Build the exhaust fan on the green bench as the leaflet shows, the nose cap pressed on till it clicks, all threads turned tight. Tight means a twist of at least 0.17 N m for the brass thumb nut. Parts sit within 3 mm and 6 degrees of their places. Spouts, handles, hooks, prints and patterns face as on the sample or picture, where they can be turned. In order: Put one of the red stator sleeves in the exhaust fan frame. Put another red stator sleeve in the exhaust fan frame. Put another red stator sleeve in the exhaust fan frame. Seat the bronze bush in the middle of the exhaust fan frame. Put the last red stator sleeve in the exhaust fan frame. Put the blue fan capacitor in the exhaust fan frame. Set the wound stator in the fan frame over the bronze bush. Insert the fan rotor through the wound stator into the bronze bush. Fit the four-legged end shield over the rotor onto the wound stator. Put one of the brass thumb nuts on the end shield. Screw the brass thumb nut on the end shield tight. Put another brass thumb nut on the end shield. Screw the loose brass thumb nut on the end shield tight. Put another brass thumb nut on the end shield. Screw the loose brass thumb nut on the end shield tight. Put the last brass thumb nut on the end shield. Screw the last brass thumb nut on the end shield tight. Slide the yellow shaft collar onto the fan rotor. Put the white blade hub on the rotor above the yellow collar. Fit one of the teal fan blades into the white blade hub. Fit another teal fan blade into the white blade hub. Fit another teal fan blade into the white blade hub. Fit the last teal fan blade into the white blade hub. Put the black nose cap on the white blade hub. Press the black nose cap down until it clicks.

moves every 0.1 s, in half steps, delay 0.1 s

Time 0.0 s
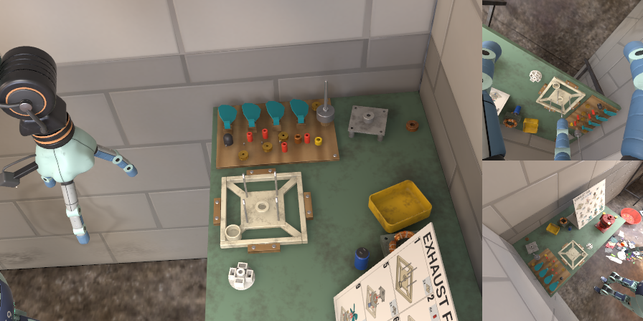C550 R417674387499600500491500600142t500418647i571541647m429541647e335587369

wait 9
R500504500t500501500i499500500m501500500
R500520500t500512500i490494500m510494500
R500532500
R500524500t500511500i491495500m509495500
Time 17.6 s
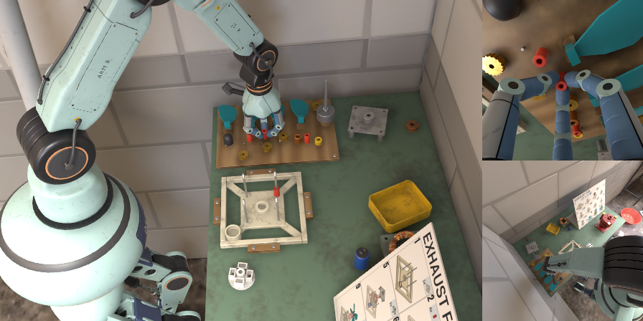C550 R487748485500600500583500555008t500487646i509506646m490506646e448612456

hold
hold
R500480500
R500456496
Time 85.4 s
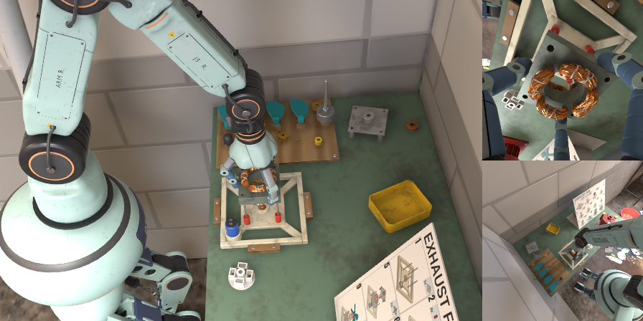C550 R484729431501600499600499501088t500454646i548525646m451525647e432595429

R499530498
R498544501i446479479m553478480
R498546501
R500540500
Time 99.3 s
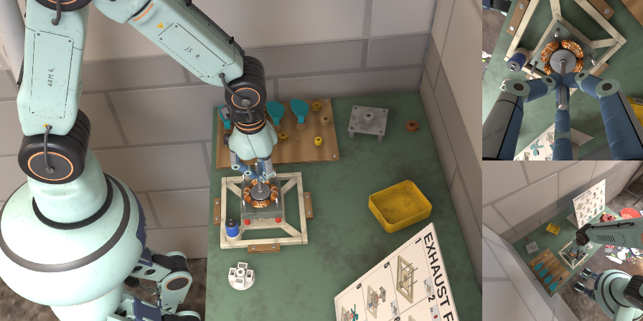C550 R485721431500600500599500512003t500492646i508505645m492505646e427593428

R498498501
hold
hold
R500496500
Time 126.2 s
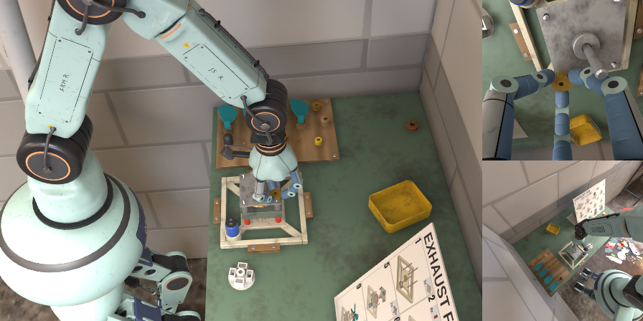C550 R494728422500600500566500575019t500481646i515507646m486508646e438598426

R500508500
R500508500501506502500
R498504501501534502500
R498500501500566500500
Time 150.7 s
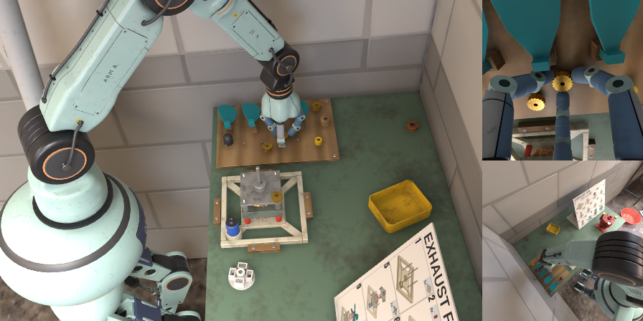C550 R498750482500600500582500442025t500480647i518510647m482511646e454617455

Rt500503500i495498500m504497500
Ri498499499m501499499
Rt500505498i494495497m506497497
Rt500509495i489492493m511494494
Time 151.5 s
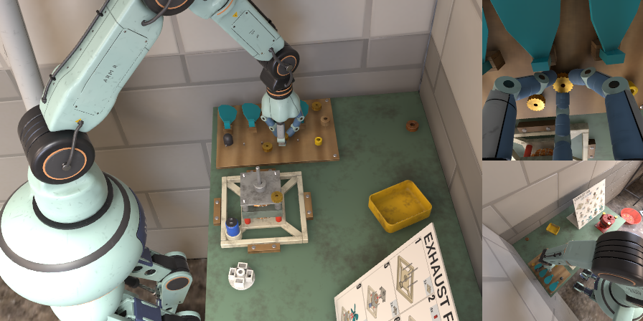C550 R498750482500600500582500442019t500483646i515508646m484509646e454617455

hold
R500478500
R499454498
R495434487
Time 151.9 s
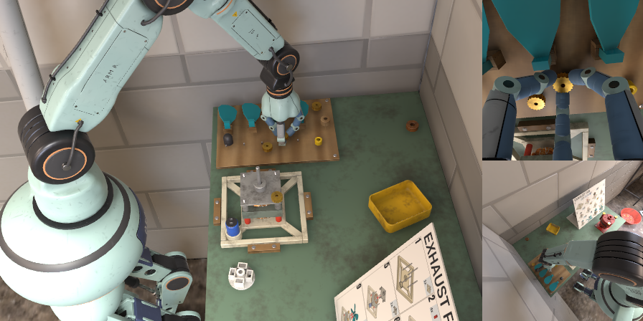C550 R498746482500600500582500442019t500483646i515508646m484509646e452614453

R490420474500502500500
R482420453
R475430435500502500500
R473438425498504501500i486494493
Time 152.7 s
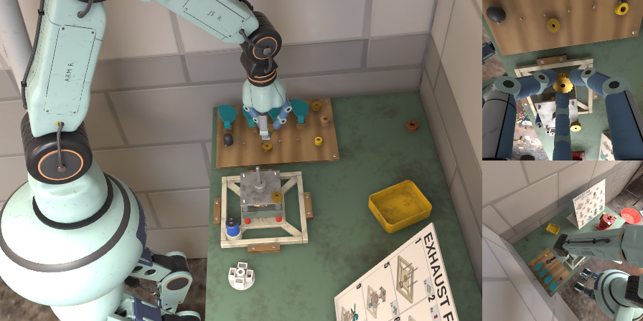C550 R489717457501600501579500439019t500483646i514509646m484509646e427594434

R470450417498506501500
R468458412
R466474406498504501500
R468500405498504501500
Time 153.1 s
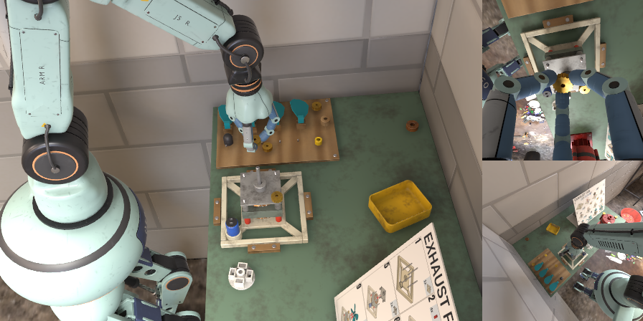C550 R482707439501600501577500437019t500483646i514509646m484509646e413589428

R470528413498504501500
R480558437
R491576465
R496570484
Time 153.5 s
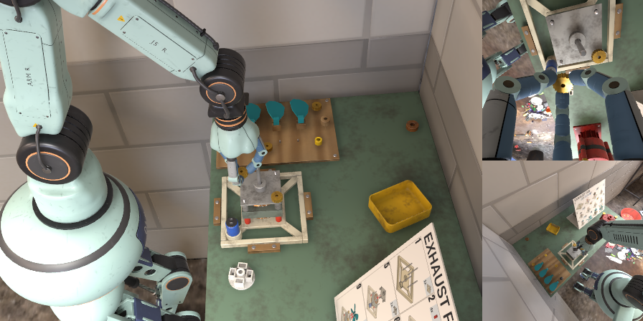C550 R477715423501600501576500435019t500483646i514509646m484509646e417590426

R498552494
R500526500
hold
R500500500
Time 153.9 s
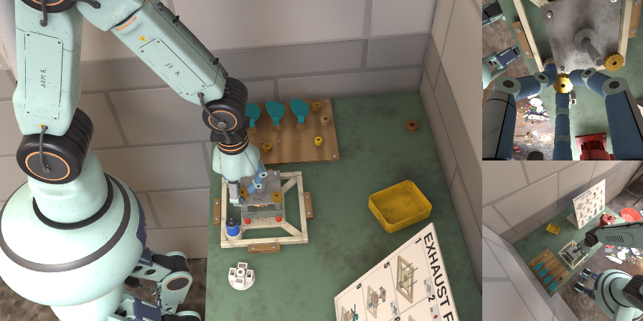C550 R476724422500600500576500435019t500483646i514509646m484509646e423592426

hold
hold
R500504500
R501508502
R499508503
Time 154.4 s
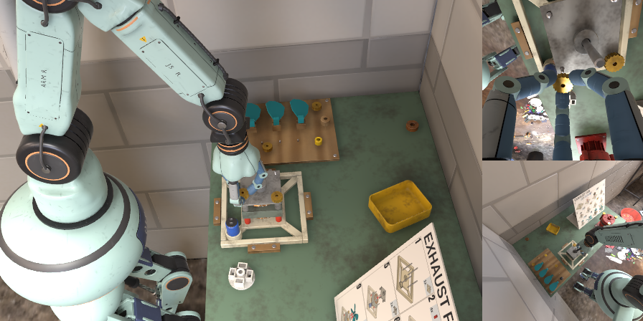C550 R476725422501600500576500435019t500483646i514509646m484509646e424592426

R499508503
R501508502
R501508502501500502500
R501508502
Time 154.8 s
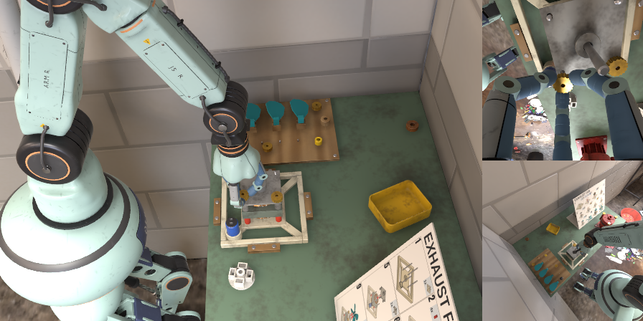C550 R476727422500600500576500435019t500483646i514509646m484509646e426593426

R500508500i487493494m514493493
R500508500
R500508500
R500508500
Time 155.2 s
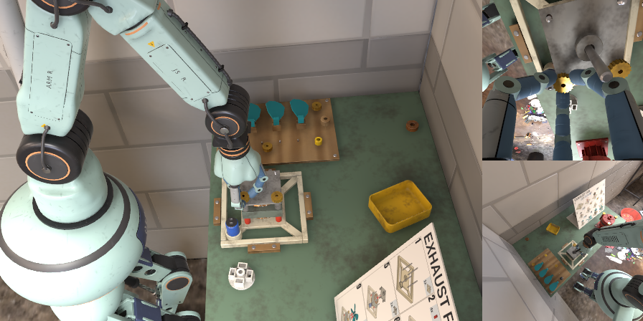C550 R476729422500600500576500435019t500484646i515509647m485509646e428594426

R500508500500506500500
R500504500500536500500
R500502500500566500500
R500502500500580500500
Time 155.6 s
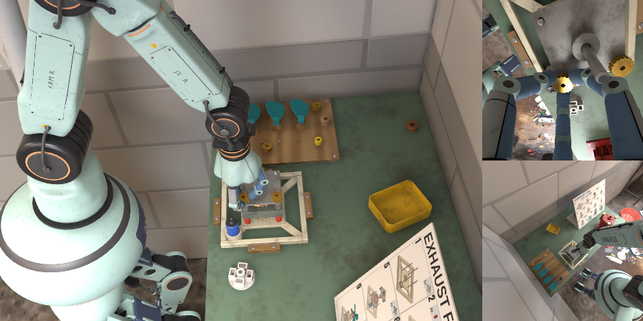C550 R476730422500600500557500418018t500484646i515508647m485510646e429594426

R500502500500582500500i485495493m513491493
R500502500500584500500
R500502500500586500500
R500502500500584500500
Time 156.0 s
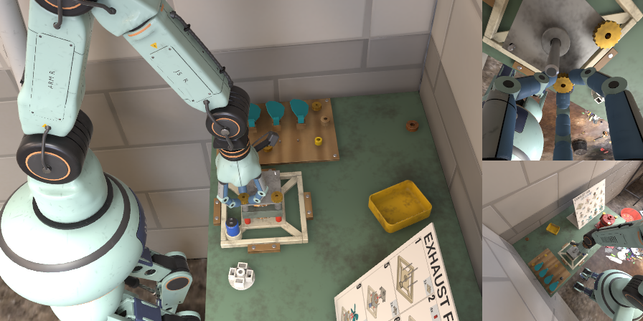C550 R476730422500600500498500400018t500484646i515508647m485509646e429594426

R498502501500578500500
R497502499500548500500
R497502499500516500500
hold
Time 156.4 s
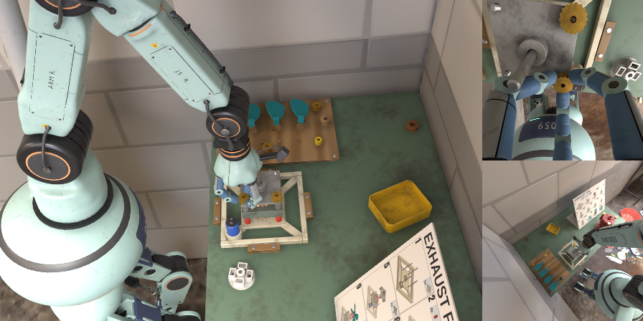C550 R476730422500600500462500408019t500483646i515508647m485509646e429594426

hold
R498498501t500505498i492497497m507496497
R498496501500500500500t500501500i499500500m501500500
R498500501t500498500i502501500m498501500
R498504501500494500500t500496500i503502500m496502500
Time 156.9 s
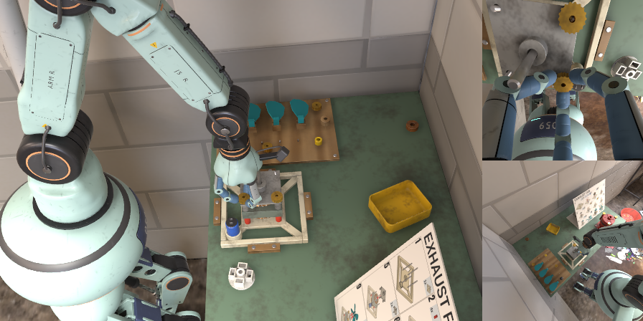C550 R476729422500600499461500408021t500482647i516509647m484510646e428594426

R498504501500462500500t500489499i509506499m490505499
R500502500500428500500t500488500i510507499m491505500
R499500498500414500500t500492500i508505499m493503500
R500500500498416501500i503502500m497501501
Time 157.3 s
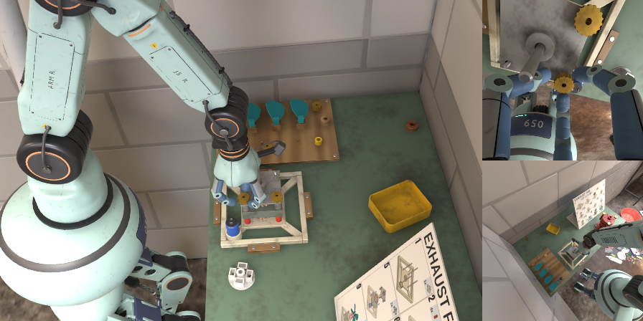C550 R476730422500600500497500400040t500472646i524514646m476514646e429594426

R500500500498448501500
hold
hold
hold
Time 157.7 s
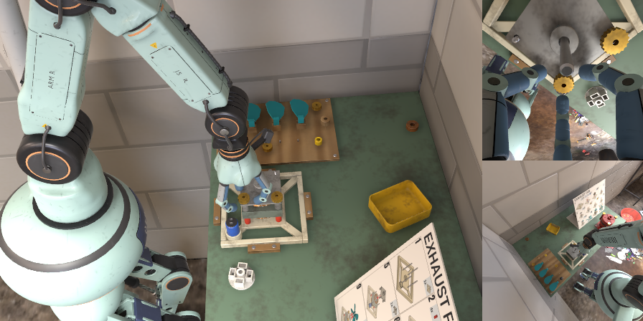C550 R476730422500600499528499404044t500470646i526515646m474515647e429594426

R493500488
R489500476
R503500475
R522500481
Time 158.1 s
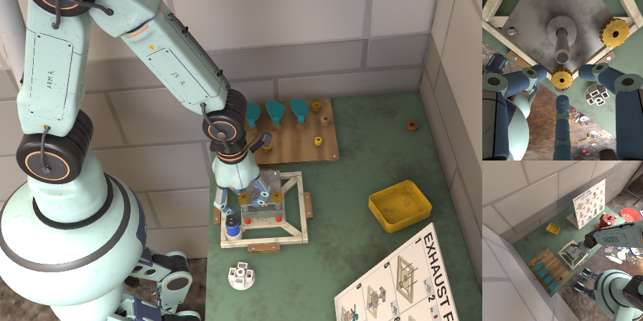C550 R475730419500600500528499404044t500470646i526515646m474515647e428594425

R540500487500500500500
R553500486
R540502471t500509499
R515502460t500510499
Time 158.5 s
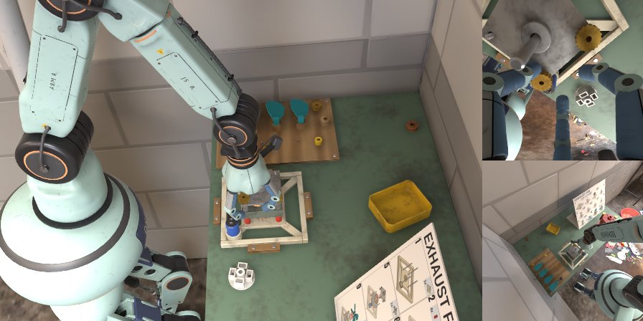C550 R483730416500600500528500404046t500467647i526515646m474515647e434596423

R487500477t500503500
R465500499t500499500
R452500510
R446502515
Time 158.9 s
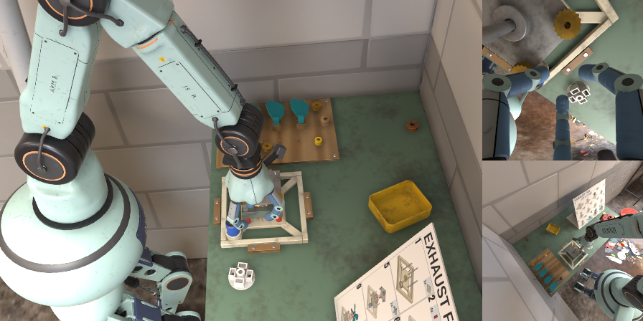C550 R480730412501600500528499404039t500477645i526515646m474515647e430594423

R458502529t500489503
R485502538t500486504
R516500524t500487504
R534500504t500494502
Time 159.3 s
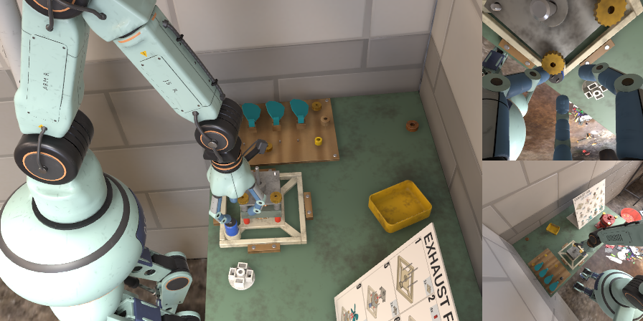C550 R474730417501600499528499404044t500469647i526515646m474515647e428594425

R547500495t500501500
R552500490t500506498
R537500475t500510498
R513500463t500509498
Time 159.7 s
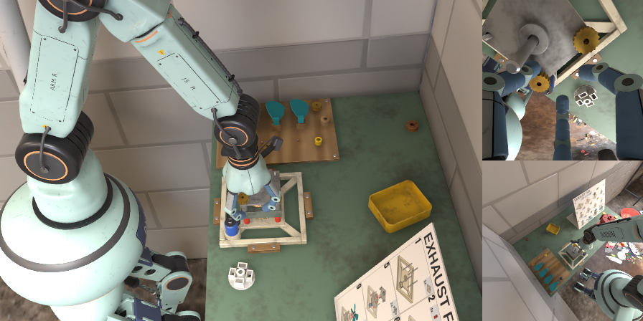C550 R483730416500600500528500404046t500467647i526515646m474515647e434596423

R488500475t500503499
R467500498
R452500510t500499500
R446502515t500495502
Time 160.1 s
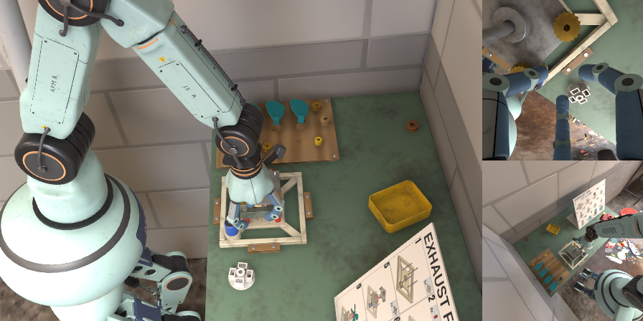C550 R480730412501600500528499404039t500477644i526515646m474515647e431595423

R457502527t500489504
R482502537t500486505
R514502525t500486504
R534500506
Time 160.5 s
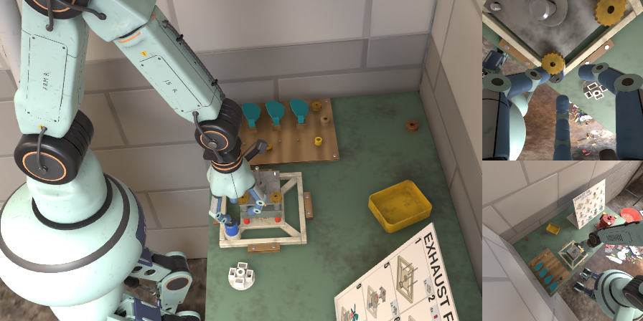C550 R473730417501600499528499404044t500469647i526515646m474515647e428594425

R547500495t500501500
R551500489t500506498
R537500475t500510498
R513500463t500509498
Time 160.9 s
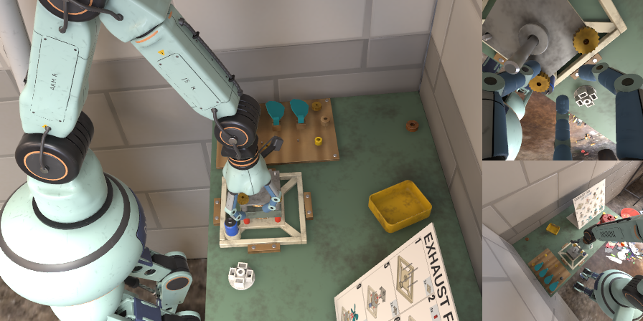C550 R483730416500600500528500404046t500467647i526515646m474515647e434596423

R486498475t500503499
R467500498t500500499
R454500509t500499500
R446502515t500496502
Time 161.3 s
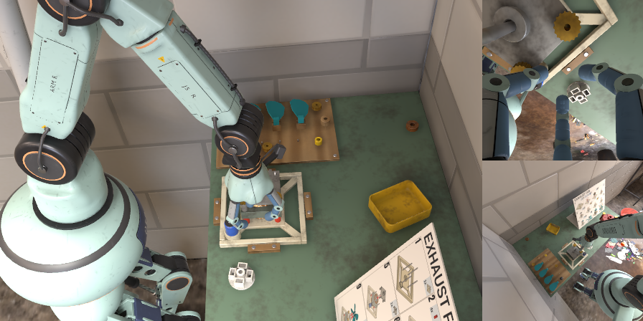C550 R480730412501600500528499404039t500477644i526515646m474515647e431595423

R457502527t500490504
R483502539t500486505
R514502525t500487504
R534500504
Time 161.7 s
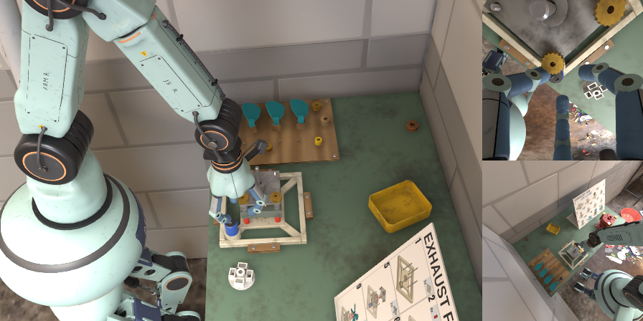C550 R473730417501600499528499404044t500469647i526515646m474515647e428594425

R547500495t500501499
R554500490t500506498
R537500475t500510497
R513500463t500508498
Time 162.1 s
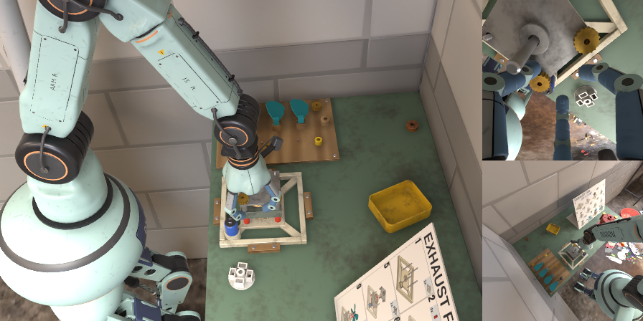C550 R483730416500600500528500404046t500467647i526515646m474515647e434596423

R486498475t500502500
R466500496
R452500510
R446502515t500496501
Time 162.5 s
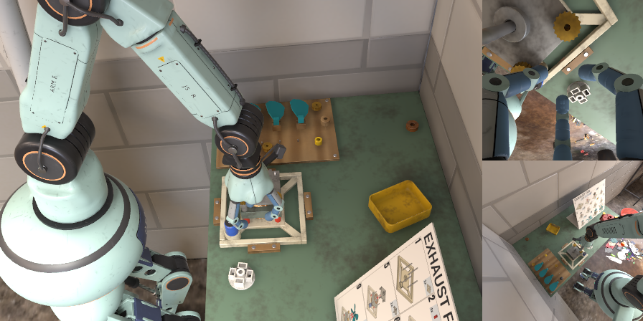C550 R480730412501600500528499404039t500477645i526515646m474515647e430594423

R460502529t500489503
R485502538t500487504
R514502525t500487503
R534500504
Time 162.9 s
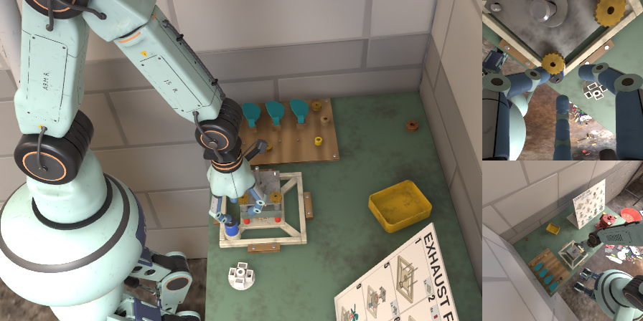C550 R474730417501600499528499404044t500469647i526515646m474515647e428594425

R547500495t500501500
R554500490t500506499
R537500475t500510498
R513500461t500508498
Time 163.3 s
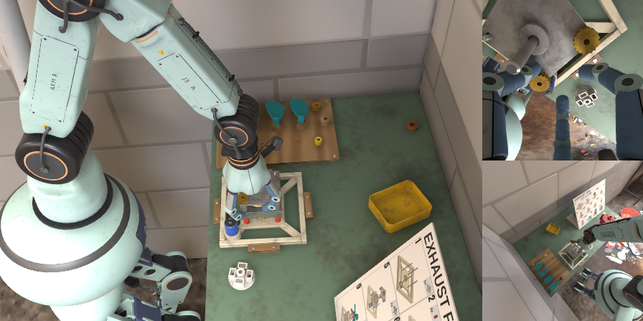C550 R483730416500600500528500404046t500467647i526515646m474515647e434596423

R486498475t500503500
R467500498t500500501
R454500509t500499500
R446502515
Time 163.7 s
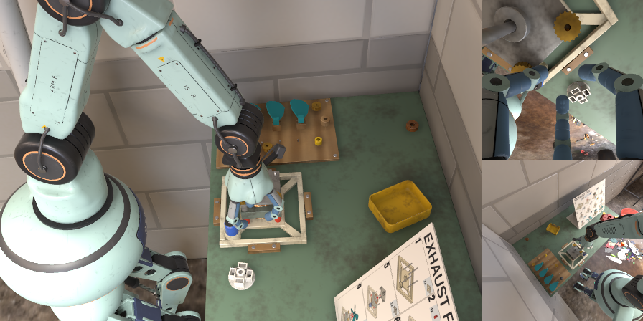C550 R480730412501600500528499404039t500477645i526515646m474515647e430595423

R457502527t500490503
R485502538t500487504
R516500524t500487504
R534500504
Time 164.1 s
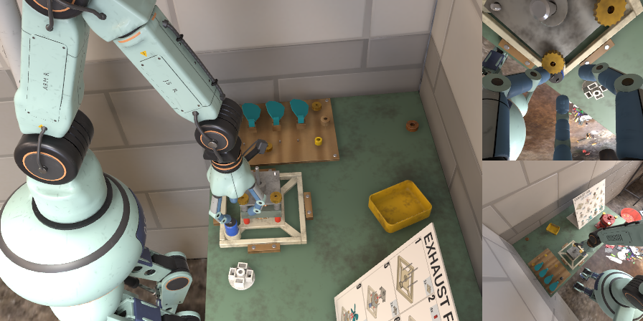C550 R473730417501600499528499404044t500470647i526515646m474515647e428594425

R547500495t500501500
R550500496
R525500516t500510498
R491502533t500508498
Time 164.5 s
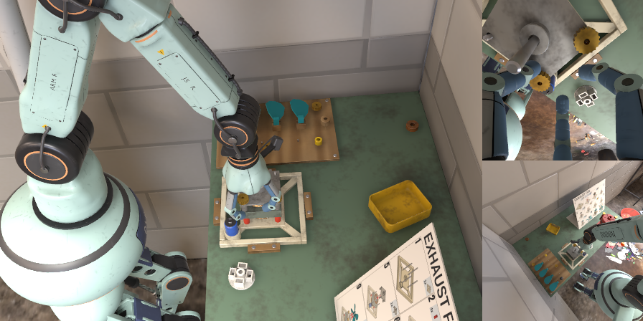C550 R483730417500600500528500404046t500467648i526515646m474515647e433596425

R470500527t500503499
R464500512
R475500503t500499500
hold
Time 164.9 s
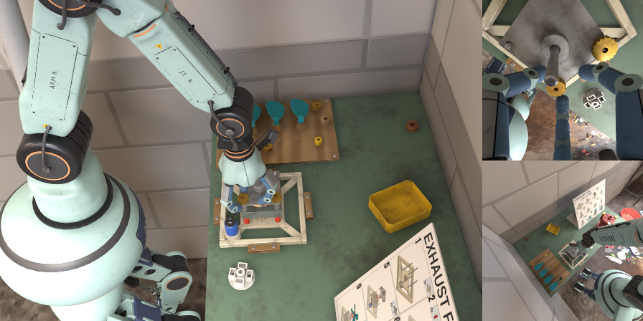C550 R477730422500600499528499404043t500471646i526515646m474515647e429594426

hold
hold
R491500488
R486500475
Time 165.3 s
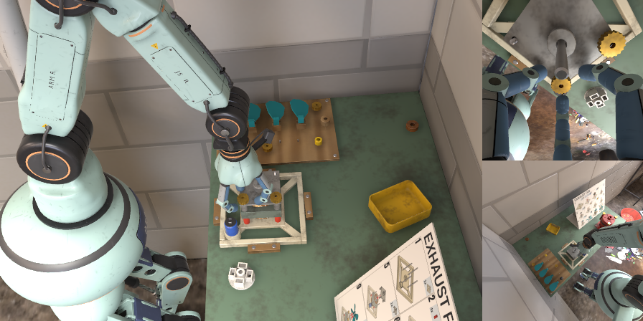C550 R476730422500600499528499404043t500471647i526515646m474515647e429594426

R499500475
R521500481
R542500488
R555500487t500505499
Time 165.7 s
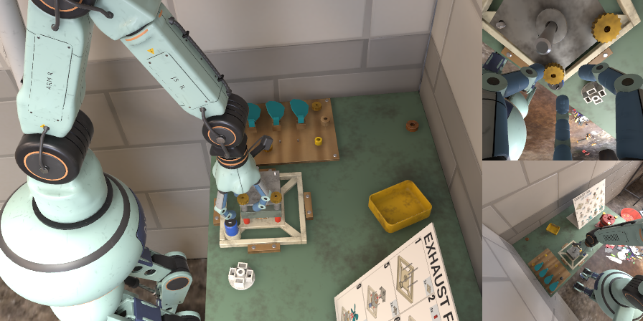C550 R477730417500600500528500404047t500465648i526515646m474515647e431595424

R539500474t500508498
R513500463t500508498
R486498475t500502500
R467500498t500499500
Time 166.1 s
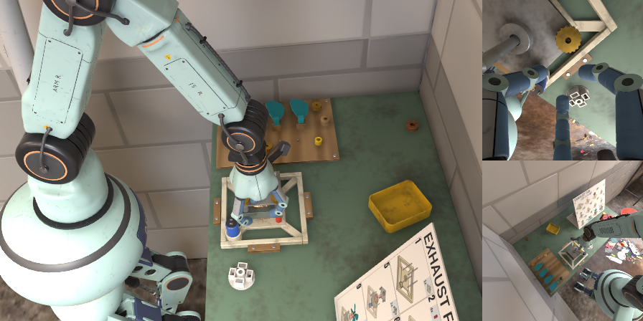C550 R483730412500600500528500404042t500472646i526515646m474515647e433596422

R454500509t500498501
R446502515
R458502529t500490503
R485502538t500487504
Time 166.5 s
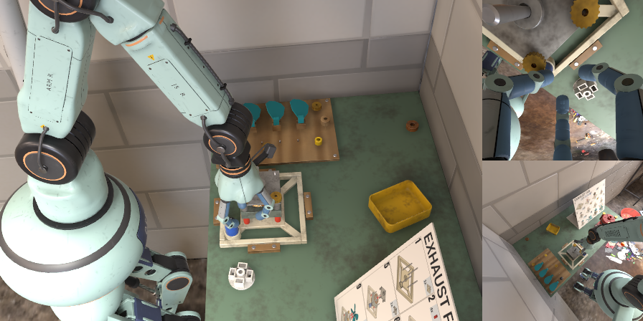C550 R474730413501600500528500404038t500479644i526515646m474515647e428593424

R516500524t500488503
R534500504t500495501
R547500495t500501500
R552500490t500506499
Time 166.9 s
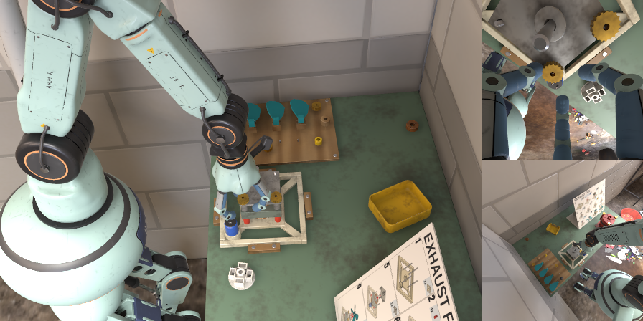C550 R478730417500600499528499404049t500462648i526515646m474515647e431595424

R539500474t500510498
R513500463t500509498
R486500475t500503499
R467500498t500499500
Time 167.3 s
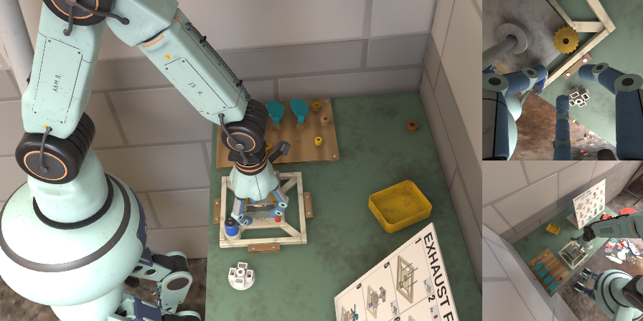C550 R484730412500600500528500404043t500472646i526515646m474515647e433596422

R454500509t500499500
R446502515t500496501
R457502527t500490503
R482502537t500487504
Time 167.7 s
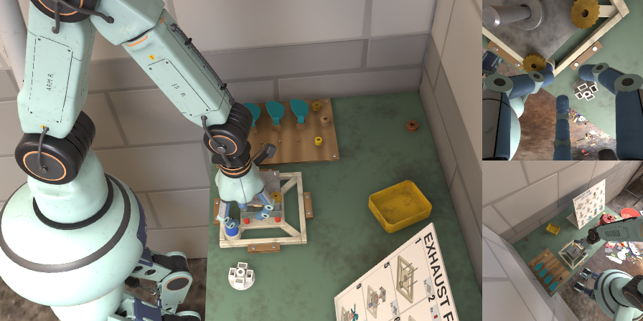C550 R474730413500600500528500404038t500479644i526515646m474515647e428593424

R515500527t500488504
R534500506
R547500495t500501500
R551500489t500505499
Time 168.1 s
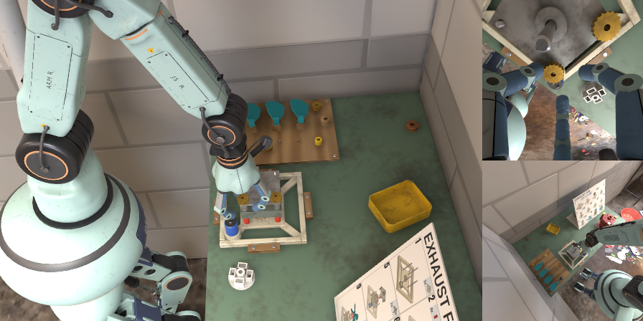C550 R478730417500600499528499404049t500463649i526515646m474515647e431595425

R539500474t500509498
R515500462t500509498
R486500475t500503499
R466500496
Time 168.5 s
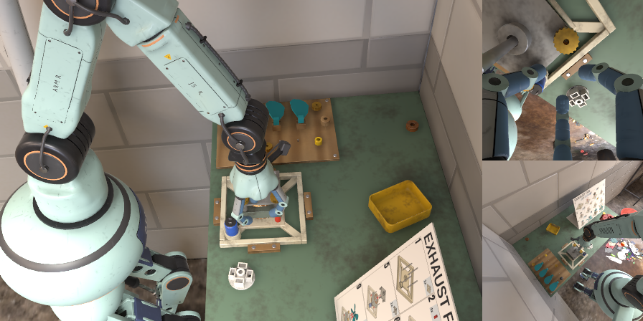C550 R484730412500600500528500404043t500471647i526515646m474515647e433596422

R454500509t500499500
R446502515t500496501
R459502527t500490503
R482502537t500486504
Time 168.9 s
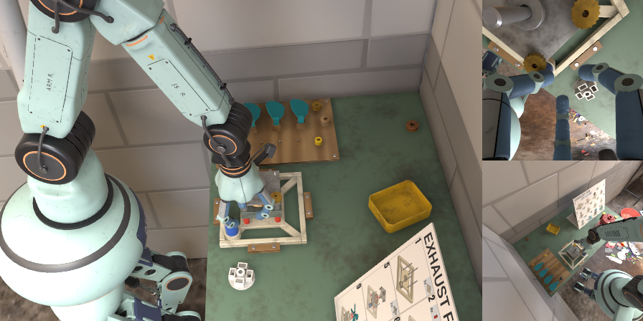C550 R474730413501600500528500404037t500480643i526515646m474515647e428593424

R513500527t500485505
R536500510t500485504
R550500496t500493502
R553500488t500499500
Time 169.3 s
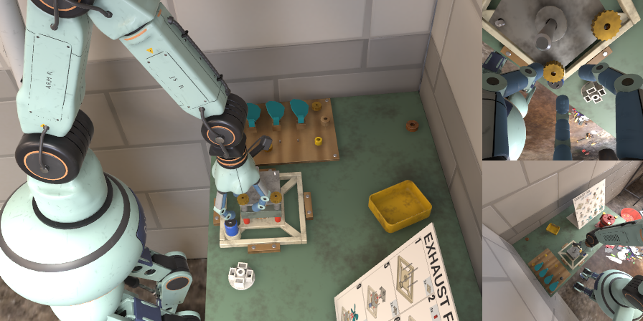C550 R478730417500600499528499404049t500462648i526515646m474515647e431595424

R535500474t500504499
R512500463t500506499
R487500477t500507499
R467500498
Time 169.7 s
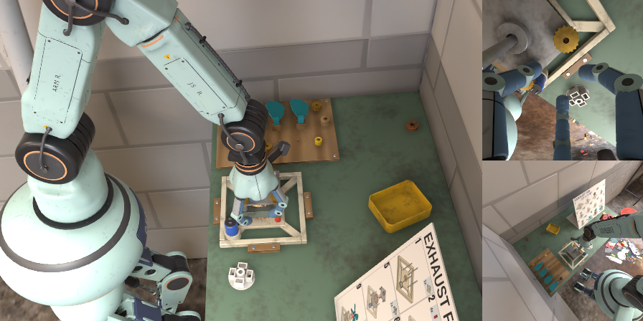C550 R483730412500600500528500404047t500466648i526515646m474515647e433596422

R452500510
R444502515t500498500
R455504528t500491502
R482502537t500487504
